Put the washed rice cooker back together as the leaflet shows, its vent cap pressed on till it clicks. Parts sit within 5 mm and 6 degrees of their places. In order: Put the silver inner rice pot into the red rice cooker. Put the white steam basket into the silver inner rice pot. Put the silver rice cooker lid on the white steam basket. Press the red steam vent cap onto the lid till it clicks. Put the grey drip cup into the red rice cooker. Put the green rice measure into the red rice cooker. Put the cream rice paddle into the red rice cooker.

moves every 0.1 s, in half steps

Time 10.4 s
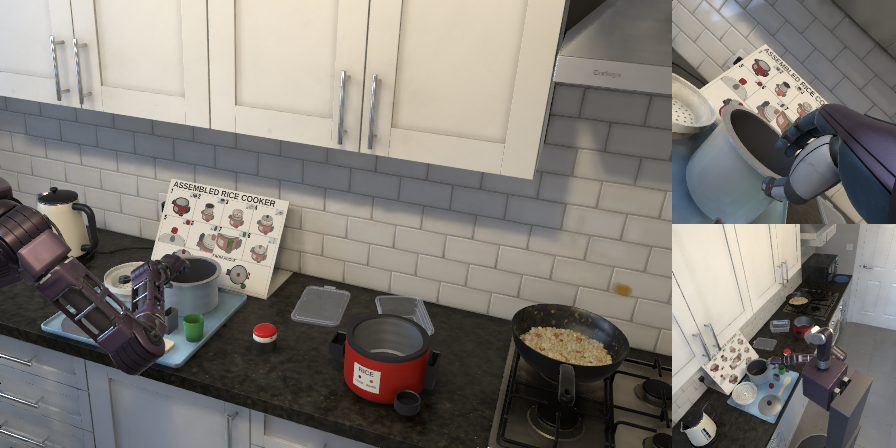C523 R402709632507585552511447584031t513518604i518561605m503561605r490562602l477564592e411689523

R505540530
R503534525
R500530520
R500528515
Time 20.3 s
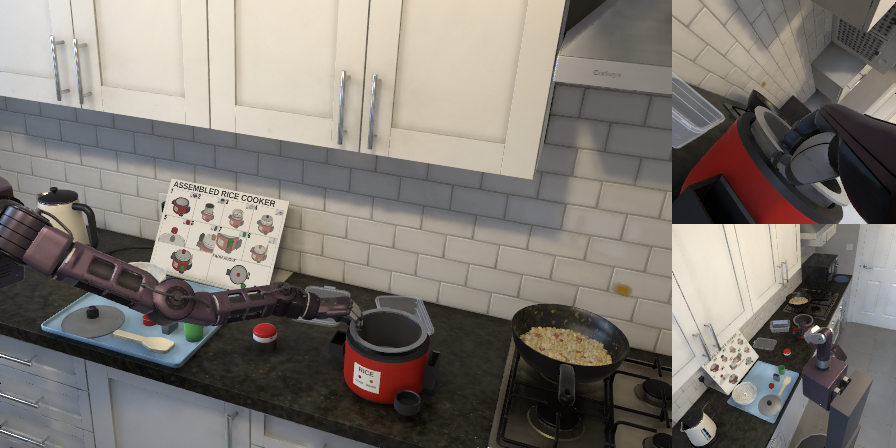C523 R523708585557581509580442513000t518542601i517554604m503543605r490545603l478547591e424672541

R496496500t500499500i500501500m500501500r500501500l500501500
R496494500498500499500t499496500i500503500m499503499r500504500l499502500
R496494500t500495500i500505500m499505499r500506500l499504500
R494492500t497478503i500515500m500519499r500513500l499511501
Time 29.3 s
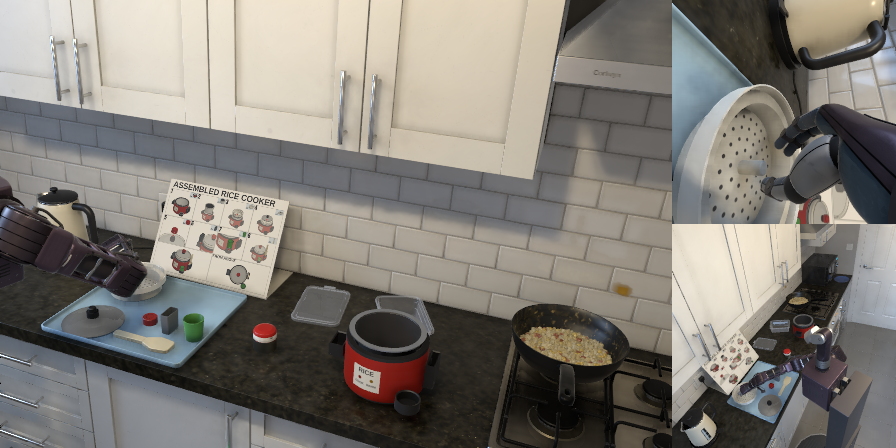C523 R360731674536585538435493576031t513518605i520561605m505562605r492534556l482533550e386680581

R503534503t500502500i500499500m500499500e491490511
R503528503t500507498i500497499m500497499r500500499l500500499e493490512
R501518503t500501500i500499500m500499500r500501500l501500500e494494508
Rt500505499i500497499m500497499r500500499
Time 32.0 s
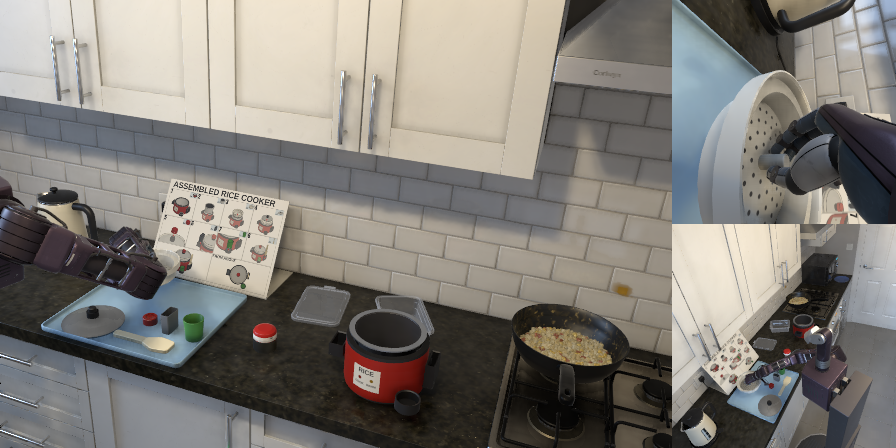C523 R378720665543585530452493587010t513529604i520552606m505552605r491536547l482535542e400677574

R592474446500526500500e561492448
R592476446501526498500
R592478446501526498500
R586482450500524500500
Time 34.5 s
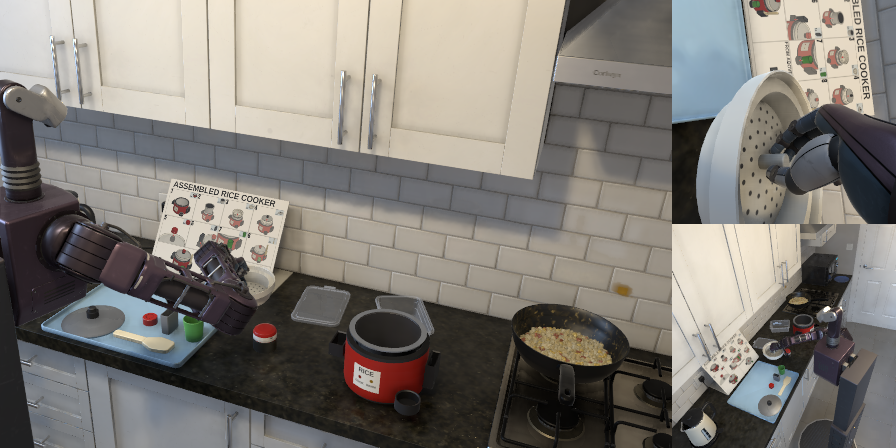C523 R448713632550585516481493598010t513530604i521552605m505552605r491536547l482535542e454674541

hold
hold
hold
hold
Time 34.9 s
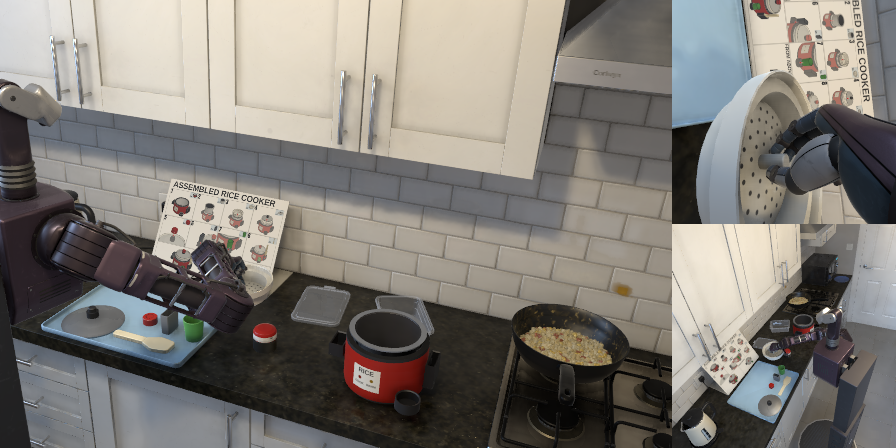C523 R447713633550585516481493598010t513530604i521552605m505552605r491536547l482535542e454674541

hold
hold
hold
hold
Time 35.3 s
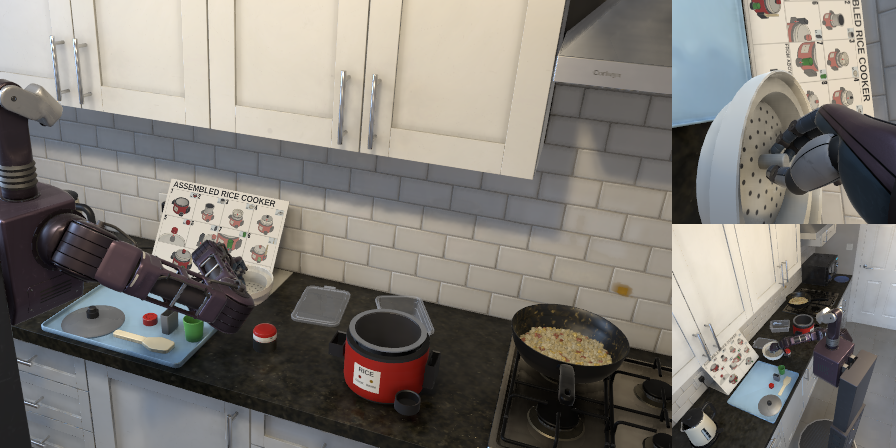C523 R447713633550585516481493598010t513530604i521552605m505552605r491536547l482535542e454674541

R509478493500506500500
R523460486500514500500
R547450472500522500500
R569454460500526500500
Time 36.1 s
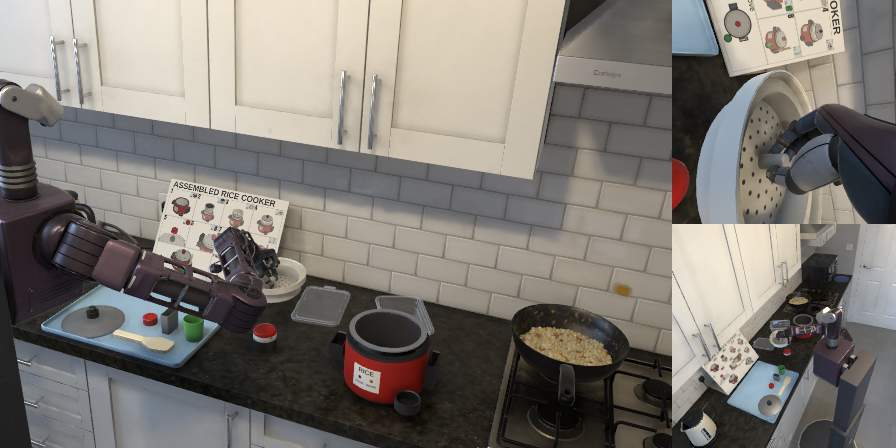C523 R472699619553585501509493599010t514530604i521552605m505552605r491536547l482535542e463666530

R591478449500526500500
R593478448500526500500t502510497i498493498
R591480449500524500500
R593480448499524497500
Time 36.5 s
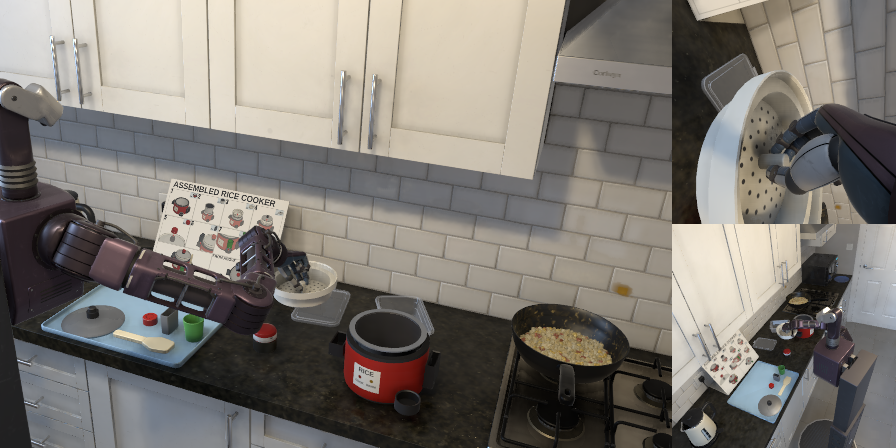C523 R491695608552585492527493596010t514530604i520552606m505552605r491536547l482535542e467661522

R594482446499524497500
R592484447500524500500
R594484446500524500500
R592486447501524498500
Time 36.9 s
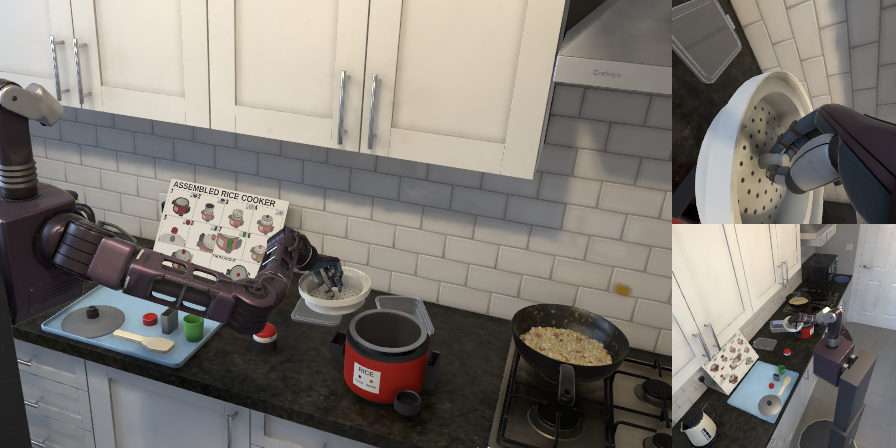C523 R512692596549585482543494590010t514530604i520552606m505552605r491536547l482535542e468657517

R593486448501526498500e508480492
R591488449500526500500
R589492449498526499500
R586498451499526497500
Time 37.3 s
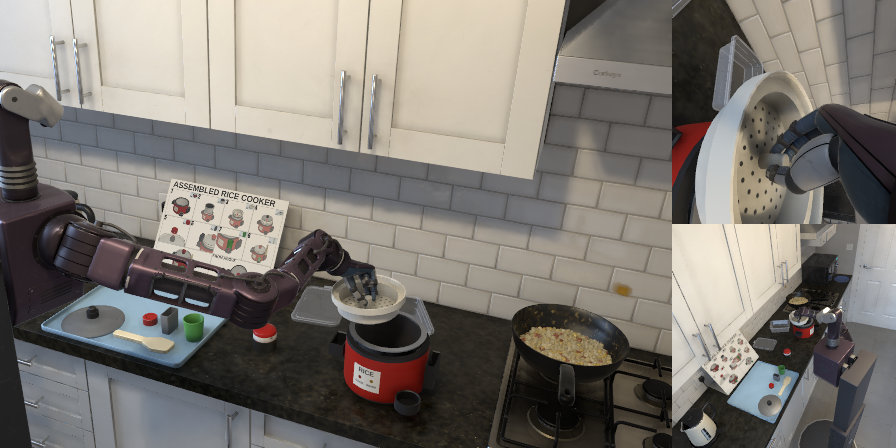C523 R532690585545585473559494580010t514530604i520552606m505552605r491536547l482535542e470654517

R565508464501522498500
R540516478501516498500
R517510490
Rt500509497m500497500
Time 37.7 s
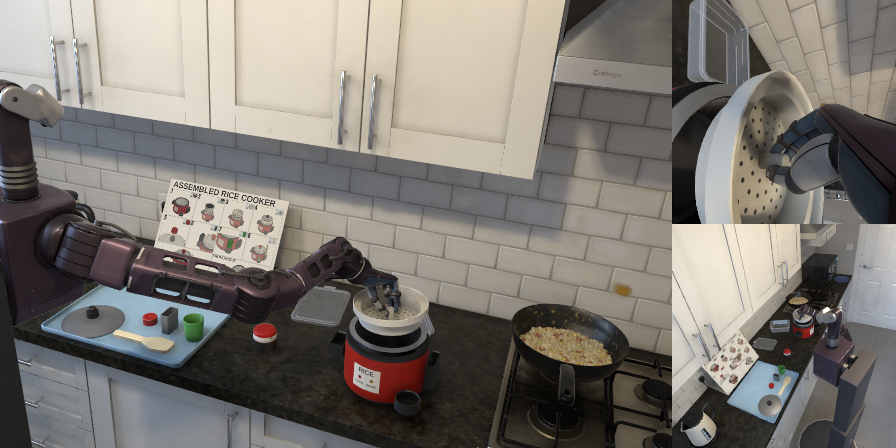C523 R543693579542585468569493572010t514530604i520552606m505552605r491536547l482535542e469654521

hold
hold
hold
hold
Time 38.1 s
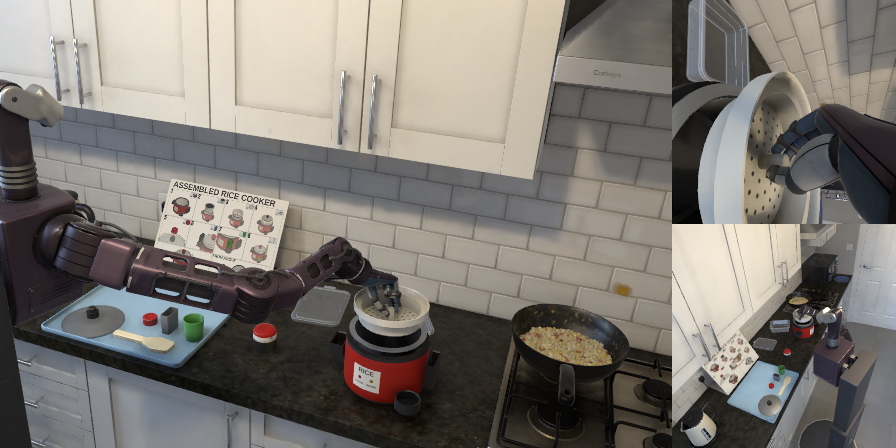C523 R543693579542585468569493572010t514530604i520552606m505552606r491536547l482535542e469654521

R496496500
hold
hold
R496496500
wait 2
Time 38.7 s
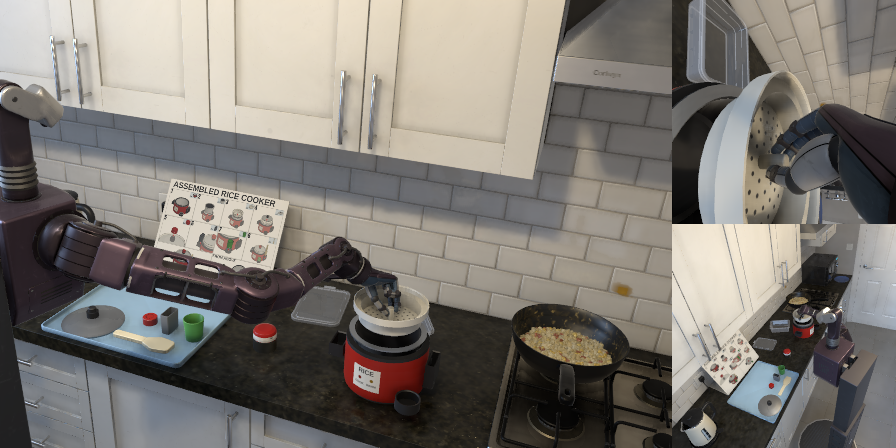C523 R543693580542585468568493573010t514530604i520552606m505552606r491536547l482535542e469654521

R495510496
R493524491
R493528491
R494524493
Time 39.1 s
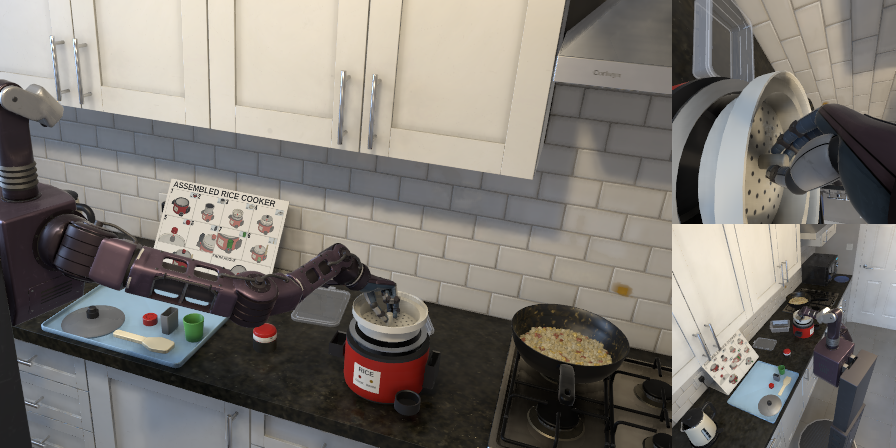C523 R542697578542585468568493573010t514530604i520552606m505552606r491536547l482535542e469656520

R496520498
R496520500
R496522500
R496526500
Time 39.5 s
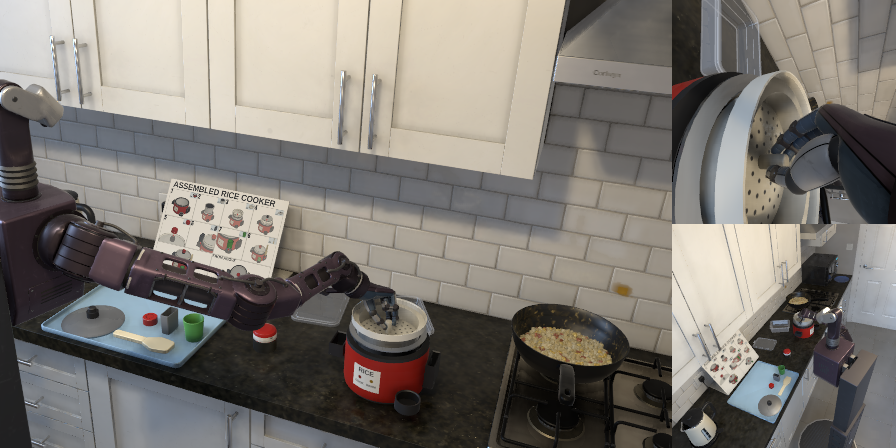C523 R542702578542585468569493573010t514530604i520552606m505552606r491536547l482535542e468658521

R496526498
R496524498
R496514498
hold
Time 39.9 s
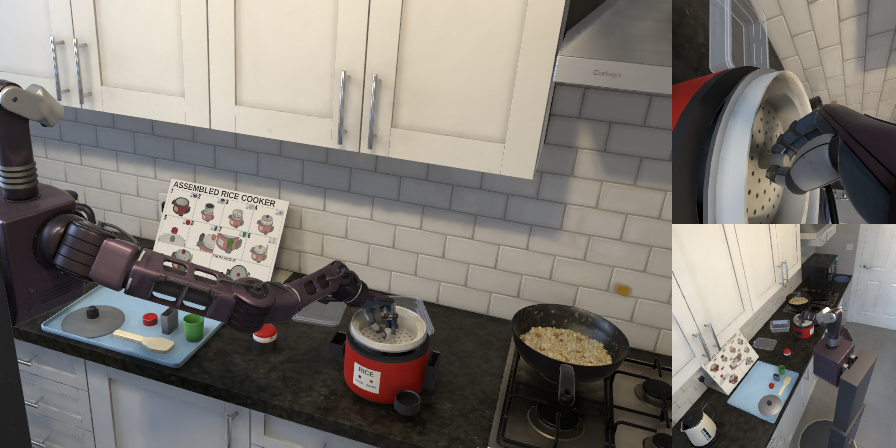C523 R542707578542585468569493572010t513530604i520552606m505552606r491536547l482535542e467660522

hold
Ri499493498m500496498
Rt500507497i499495498m500497498
R497498501t500502499i500498499m500499499
R497496501t500499500i500501500m500501500
Rt500497500i500503500m500504500
Rt500495500i500505500m500506500
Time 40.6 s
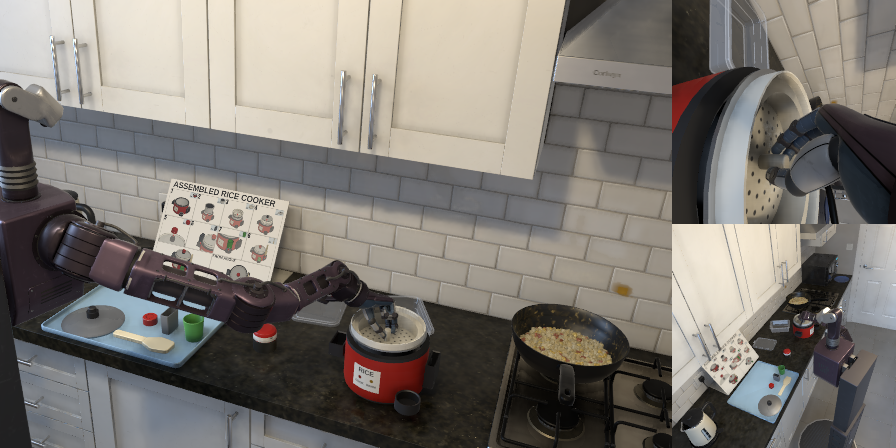C523 R542707578542585468568493573013t513528604i520554606m505554605r491536547l482535542e467660522

Rt500491500i500508500m500508500r500500503l500499503
Ri500505500m500505500r500499503l501497503
Rm500502500r500498506l500499504
R496494498t500496500i500502500m500502500r500499503l501498503
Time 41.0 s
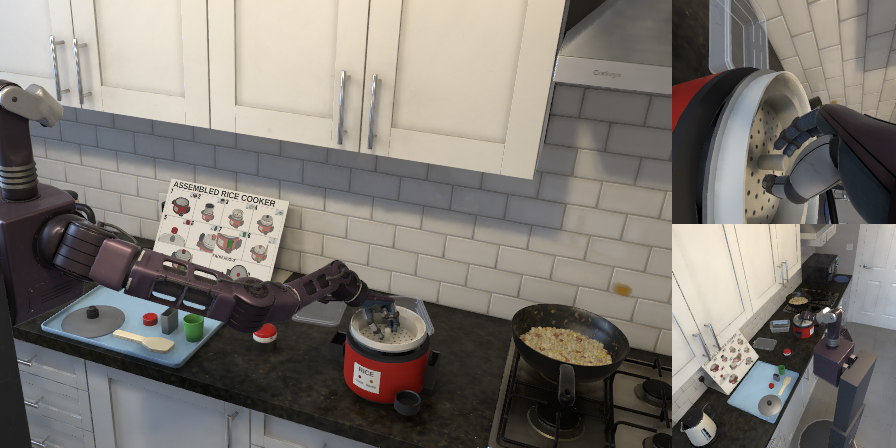C523 R542707578542585468568493573028t513520604i520560605m505560605r492535550l482533545e467660522

R496474498
R494452500t500494501i500505500m500505500r500500502l501499502
R480438502500490500500t500491501i500508500m500508500
R456436505500478500500e513470449
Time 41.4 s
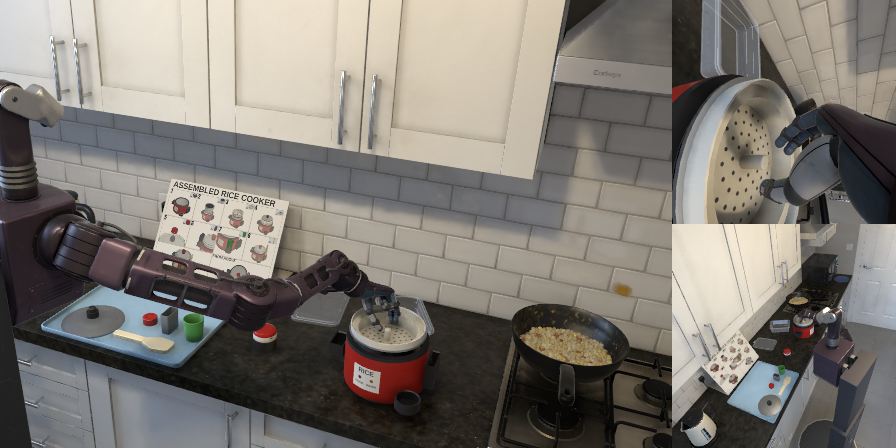C523 R540699579543585470567493574039t513514605i520565606m506565605r492534553l482532548e469657519

R426450510500470500500r500500502l500500501
R402470515502466501500
R389484521501464503500
R389494522499466502500l500501501
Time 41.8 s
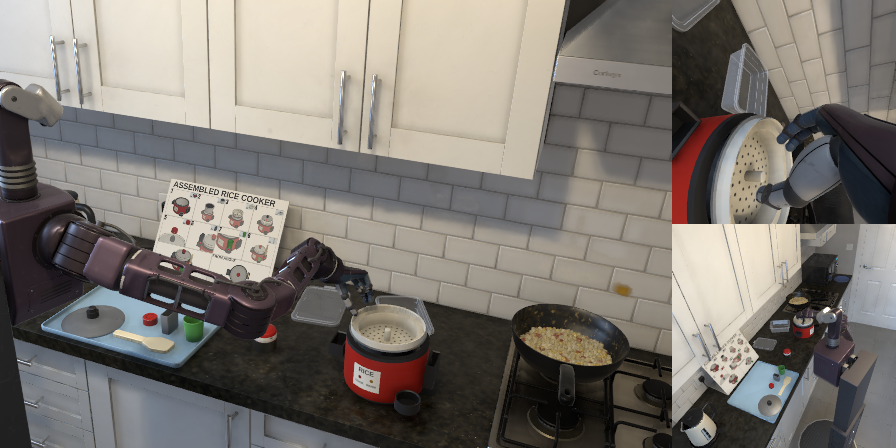C523 R523691582549585481547492588048t513509605i520569605m506569605r492534555l482532549e469653506

R388500524499466502500
R388504524499468502500
R386504523499468502500
R386506523500468500500
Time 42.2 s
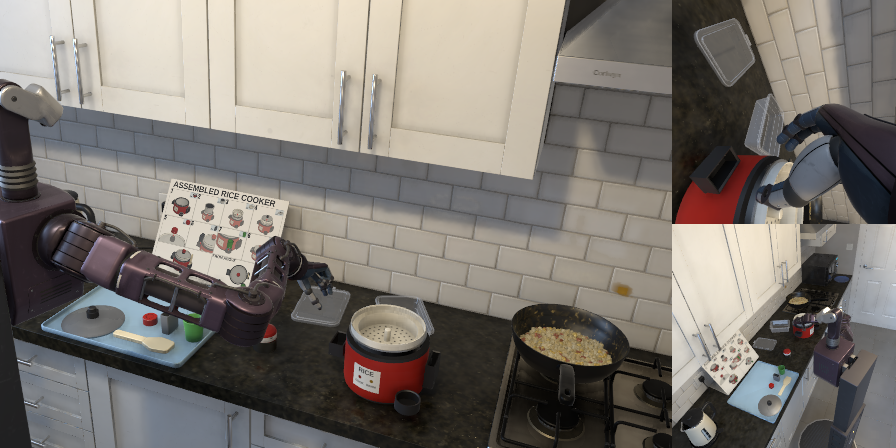C523 R500691587552585493526493596048t513509605i520569605m506569605r492534555l482533550e469653501

R389508522502470501500
R390510523501470503500e498508504
R388512524499470502500e500508511
R390510523500470500500e497516518
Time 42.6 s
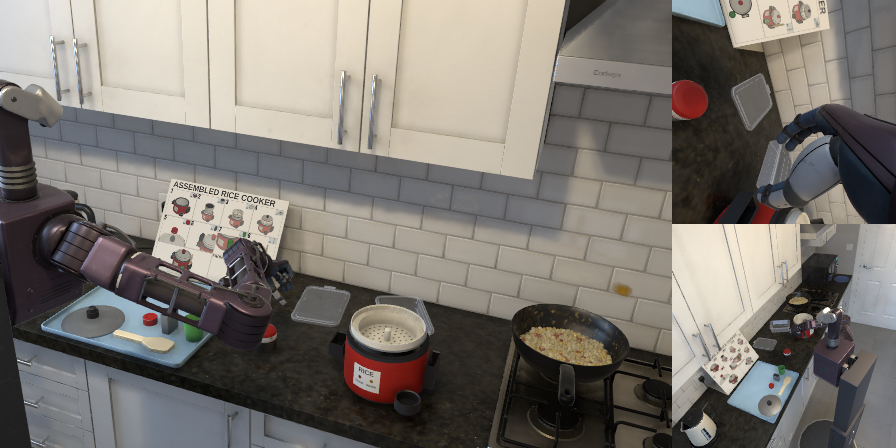C523 R477693592553585505504492600048t513509605i520569605m506569605r492534555l482533550e468655502

R390510523500470500500
R390512523499470502500
R390512523499470502500
R392512524500470500500
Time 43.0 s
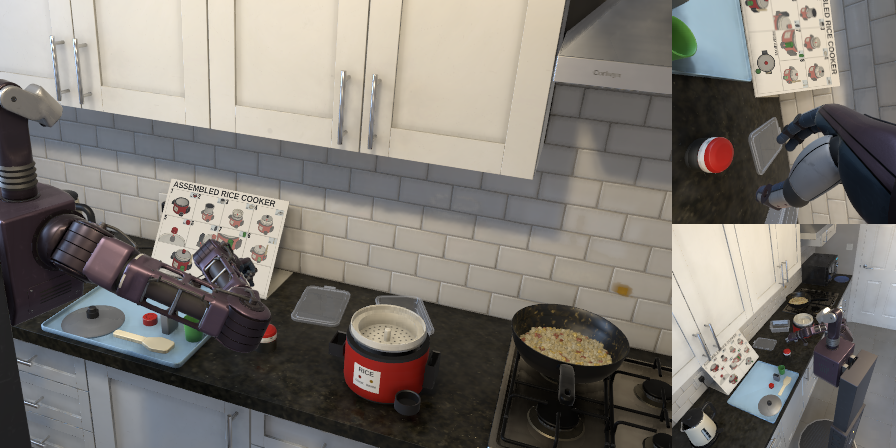C523 R454695597550585516482492598048t513509605i520569605m506569605r492534555l482533550e467662508

R392512524500470500500
R392510524502472501500
R393510522500472500500
R391510521500470500500
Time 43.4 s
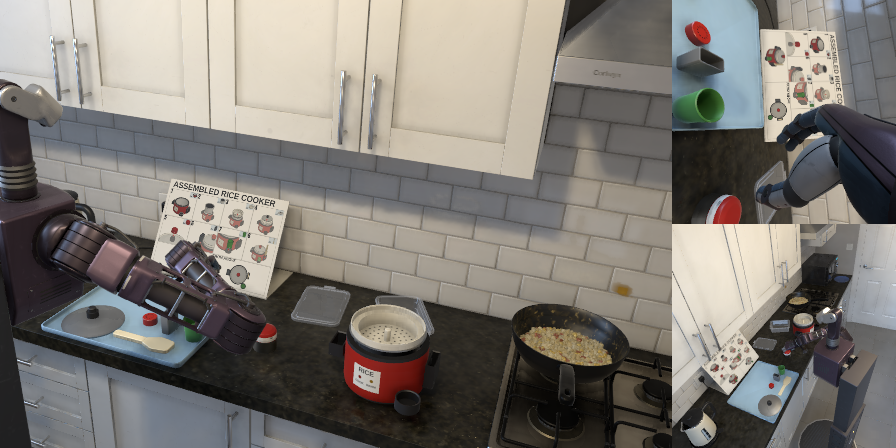C523 R432698603546585526462492592048t513509605i520569605m506569605r492534555l482533550e463670518

R392510524500470500500e475528559
R394512525499472502500
R392512524499470502500
R392512524502470501500
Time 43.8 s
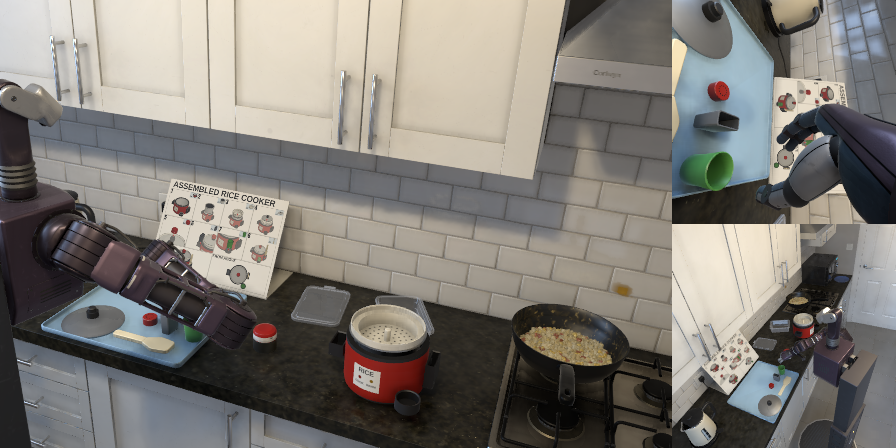C523 R409700608539585535443492582048t513509605i520569605m506569605r492534555l482533550e456676531

R392514524502470501500
R393516522500470500500
R393516522500468500500
R394516525500468500500
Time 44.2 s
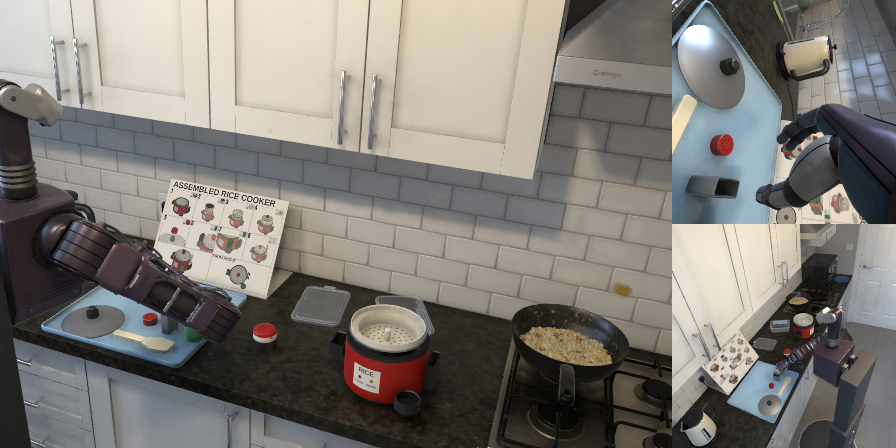C523 R387704613531585544427492567048t513509605i520569605m506569605r492534555l482533550e446682544

R394520525500470500500e452508558
R394522525500468500500
R397526524501466503500
R401530523501466503500
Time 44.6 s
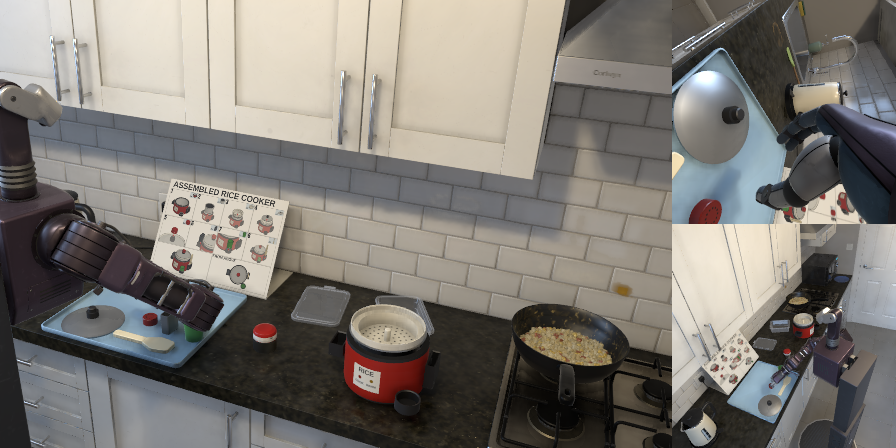C523 R365708619520585550413492548048t513509605i520569605m506569605r492534555l482533550e435683556

R407538524500466500500
R416544523500468500500
R443546517501474503500
R469542511501482503500
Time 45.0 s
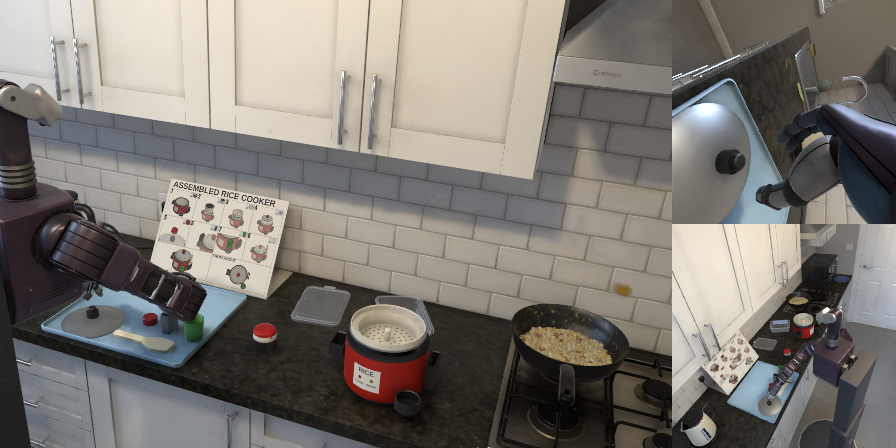C523 R347717623508584553404492528048t513509605i520569605m506569605r492534555l482533550e425683563

R490526504500490500500
R497510501500496500500
R500500500
hold
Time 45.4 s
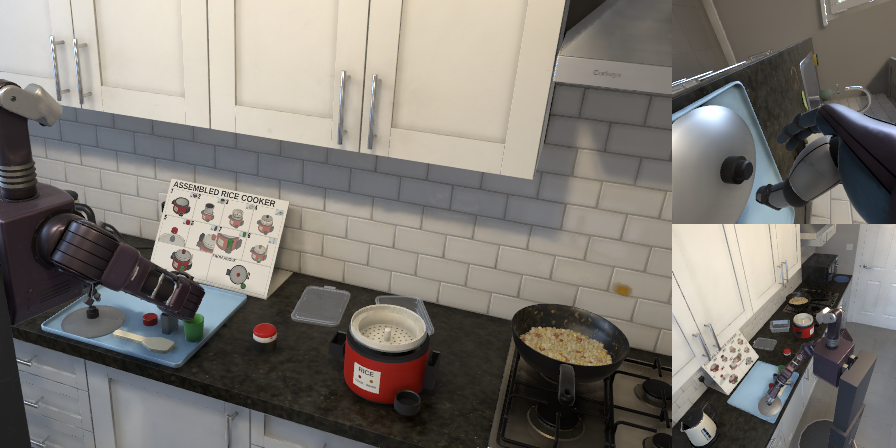C523 R346720624505584553403491524048t513509605i520569605m506569605r492534555l482533550e424683564

hold
hold
R500502500
hold
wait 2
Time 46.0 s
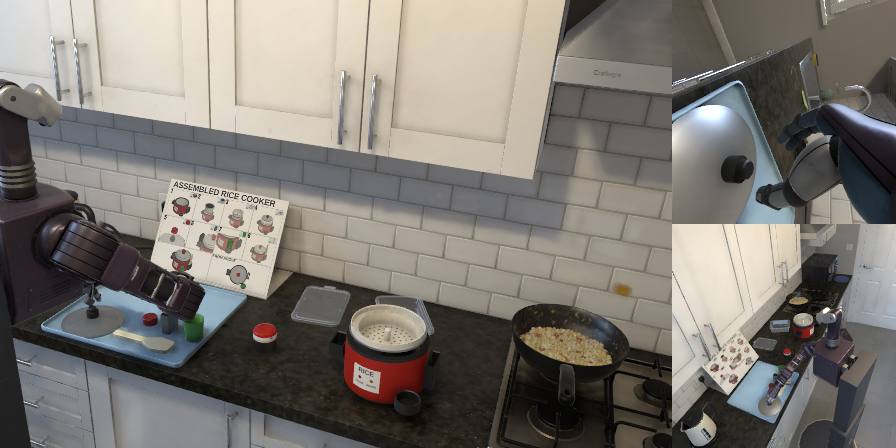C523 R346721624505584553403491524048t513509605i520569605m506569605r492534555l482533550e424683564

R499522502
R500544506500498500500t500502500i500498500m500498500
R500552511t500503500
R500550511i500496500m500495500
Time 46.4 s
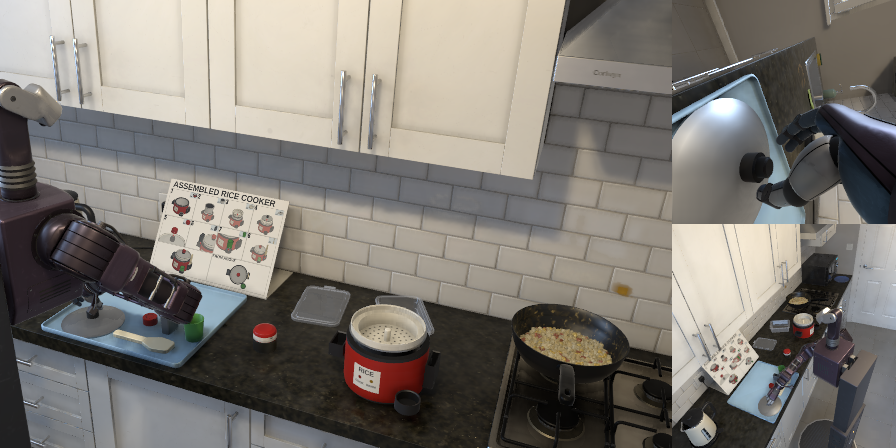C523 R346729626505584553403491523045t513510605i520568605m505568605r492534555l482533550e423685563

R498544510t500503500i500496500
R499536508t500501500i500499500m500499500
R500522504t500507499i500497500m500497499r500500499l500500499
Rt500502500i500498500m500498500r500499500l501500500
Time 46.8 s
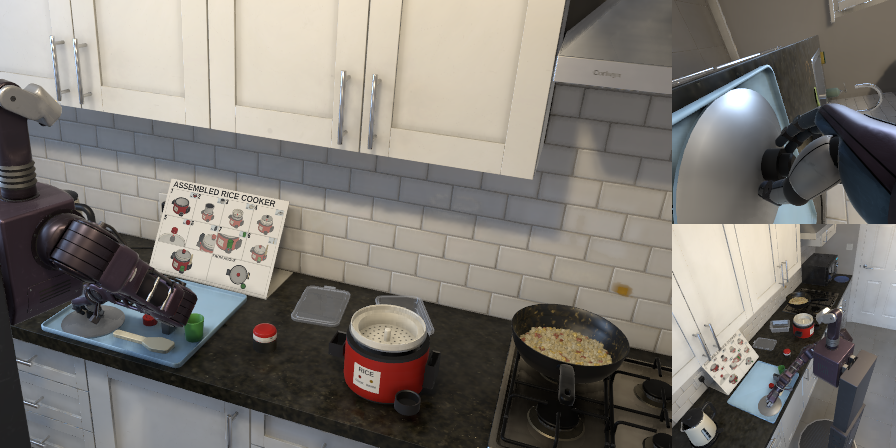C523 R346736627505584553403491523037t513515605i520564606m505564605r492534555l482533550e420686562

Rt500507499i500495499m500495499r500500499l500500499
R498500499i500494500m500495500r500500501l500500501
Rm500495500
Rt500499500i500496500m500496500
Rt499500500i500499500m499500500
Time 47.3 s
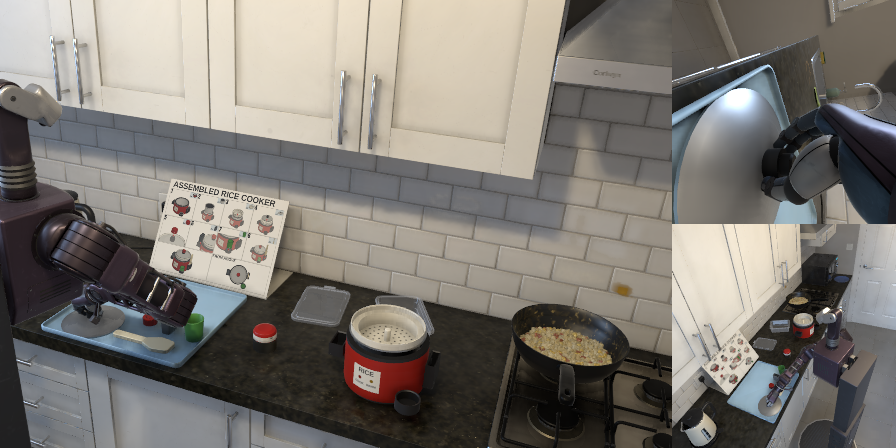C523 R346736627505584553403491523029t513517604i520558605m505559605r492534556l482533550e420687562

Rt500507499i500497499m500498499r500500499l500500499
Rt501514498i499495499m500496499r500500497l501500498
Rt501516496i499494498m500494498
Rl501500498
Rt501515496i499492498m500492497r500500498l500500498
Rr500500498
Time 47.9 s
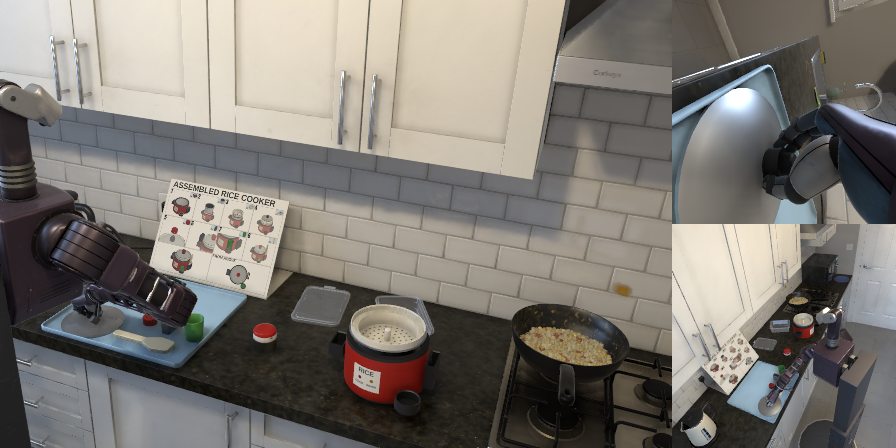C523 R346736627505584553403491523026t513520604i520558605m506559605r492534552l482533547e420687562

Rr500500498l500500498
R498496499
R498474499t502514497m499492498r500500498l500501498
R500450500500502500500
R510424498500512500500
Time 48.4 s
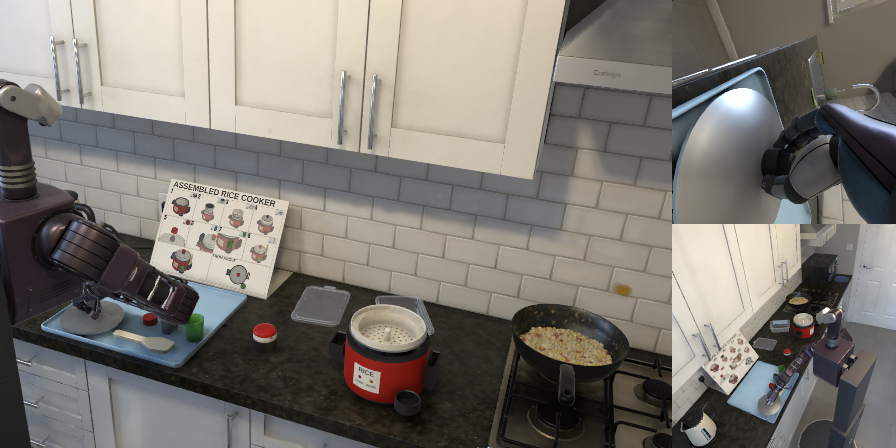C523 R346731627505584553403491523026t514519604i520558605m505558605r492534550l482534545e421685563

R525408493500524500500r500501498l500501498
R549410486500530500500
R571424482500532500500t500516496e545490482
R587438478498534499500
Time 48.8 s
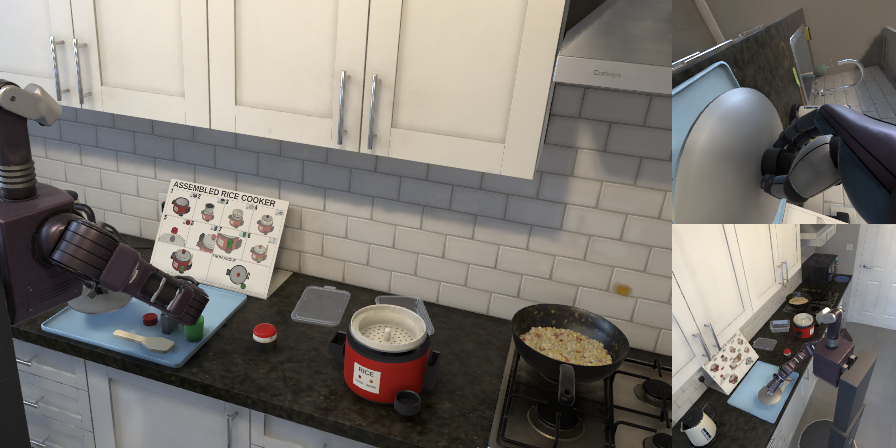C523 R356713625515585551409491541026t514519604i520558605m505558605r492534548l482535543e428684560

R594448477500534500500r500501499
R599458477501532498500
R599464477501530498500
R601468476498530499500
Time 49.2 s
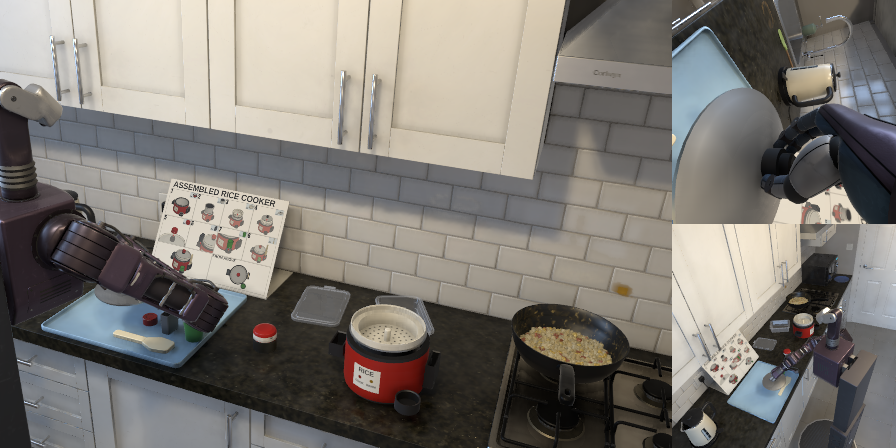C523 R377704620526585547421491561026t514519604i520558605m505558605r492535547l482535543e440682552

R604472474498530499500
R604476474501530498500t499515496r499501499
R604480474501528498500
R604482474498528499500e554468440
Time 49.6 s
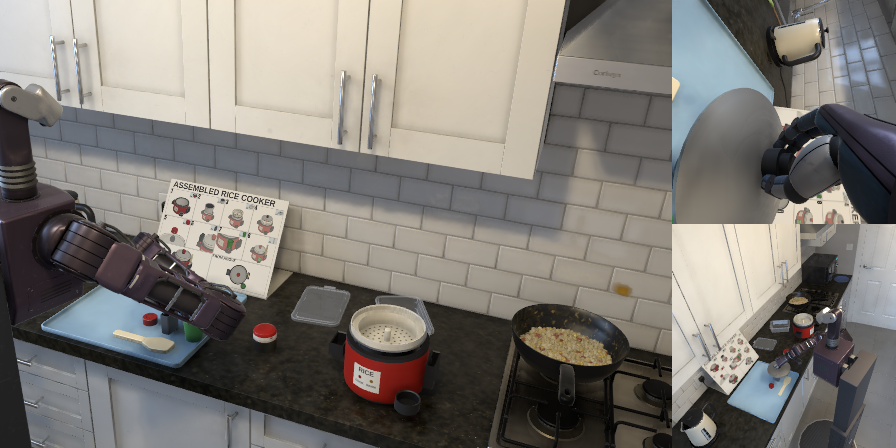C523 R400698614535584540436491576026t513519604i520558605m505558605r491536547l482535543e451678540

R602482474498526499500
R601484476501526498500
R603484476501526498500
R606484475501526498500
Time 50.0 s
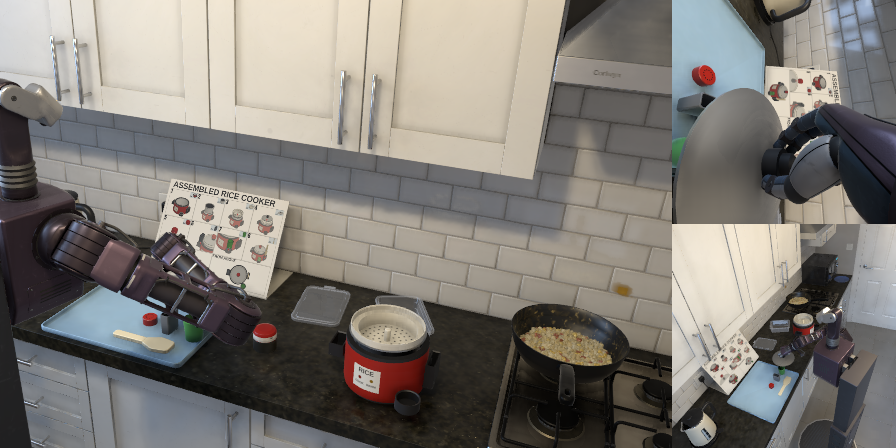C523 R423695608542585532451491587026t513519604i520558605m505558605r491536547l482535543e461671526

R604484474500526500500
R604486474498526499500
R601486476498526499500
R603484476501526498500
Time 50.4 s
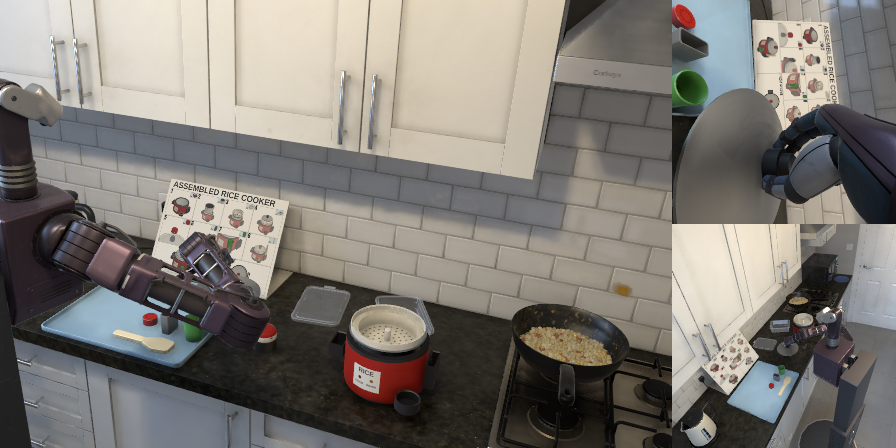C523 R445692603548585523468492594026t513519604i520558605m505558605r491536547l482535543e466663514

R603484476501526498500
R602484474500526500500
R604484474500526500500
R603484476501526498500e508464471
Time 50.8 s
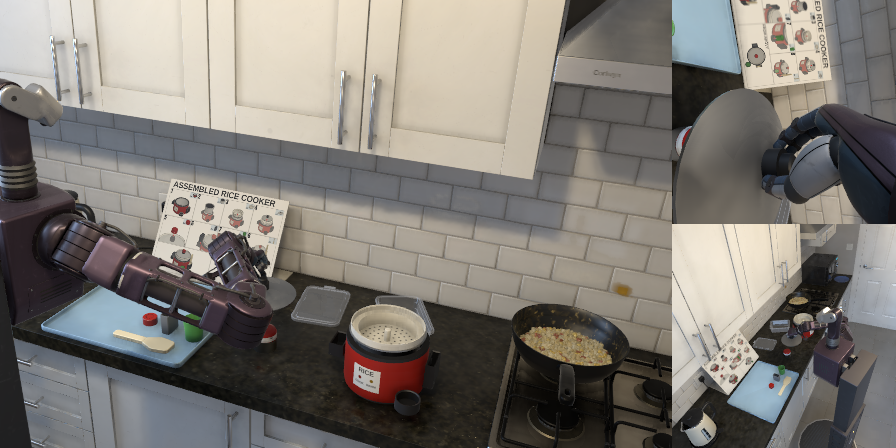C523 R468689597551585514487491599026t513519604i520558605m505558605r491536547l482535543e468657504

R603484476501526498500
R603484476500526500500
R603486476498526499500
R606486475499528497500
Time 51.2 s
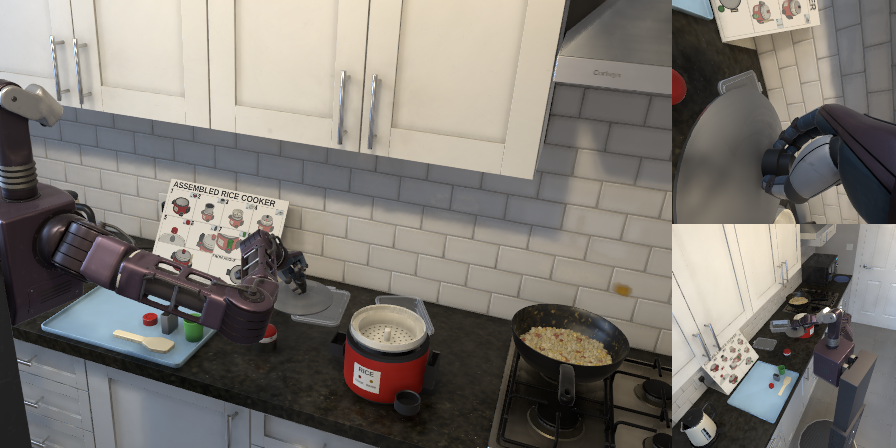C523 R491687592553585504506492599026t513519604i520558605m505558605r491536547l482535543e469651500

R601488476501528498500
R604486474501528498500
R601488476501526498500
R603492476501526498500
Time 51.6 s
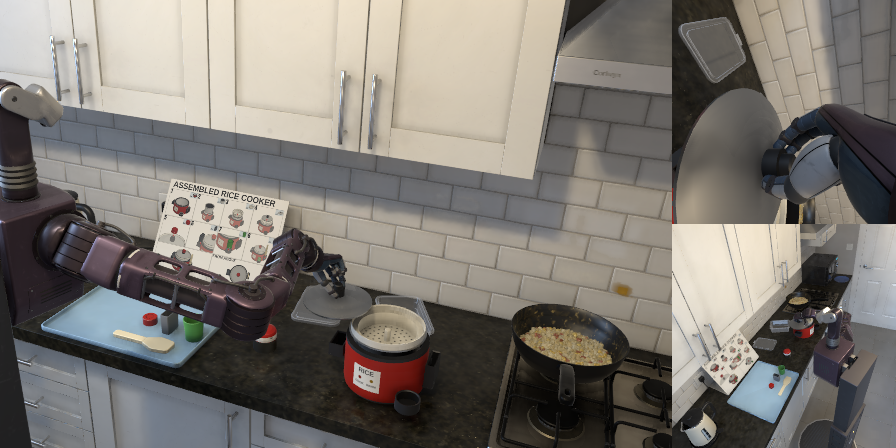C523 R514685586553585494526491596026t513519604i520558605m505558605r491536547l482535543e470650501

R603494476501528498500
R601498477499528497500
R594504479498528499500
R569514486498524499500
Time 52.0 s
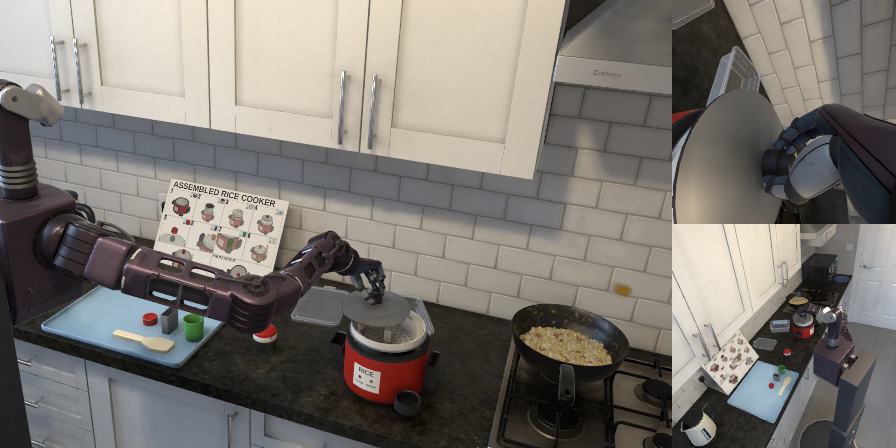C523 R536685580550585483544492589026t513519604i520558605m505558605r491536547l482535543e470651509

R542518492501518498500
R517512496501510498500
R503502499
hold
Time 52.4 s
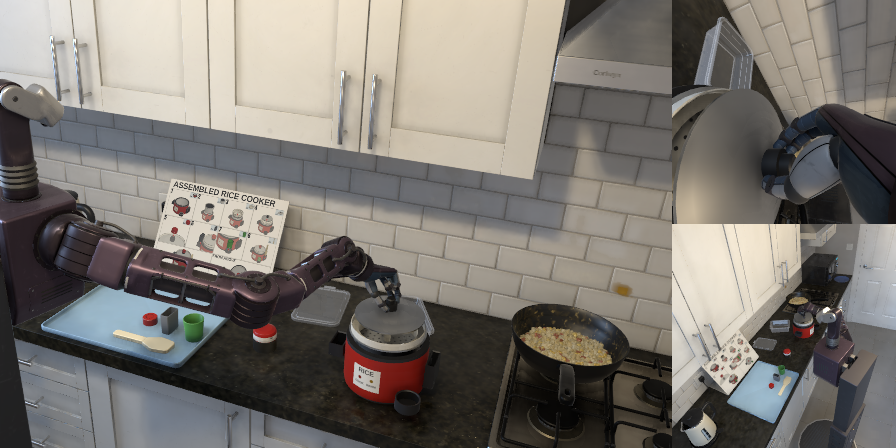C523 R542688579548585479552492585026t513519604i520558605m505558605r491536547l482535543e470652514

R496496500499500497500t499515496
R496498500
hold
hold
